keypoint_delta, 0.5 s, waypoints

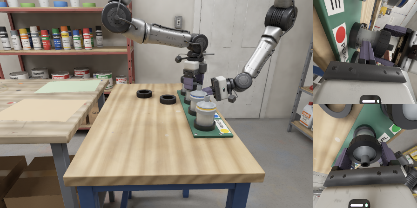R 161 255 863, 0 100 0, 65 0 76, 75. L 203 296 865, -97 25 -2, -25 -97 0, 0. Base. Camera 1210, 0 37 93, 100 0 0

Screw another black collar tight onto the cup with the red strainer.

R499503499477501593525500406 L496501500499498501501506501 B500500500
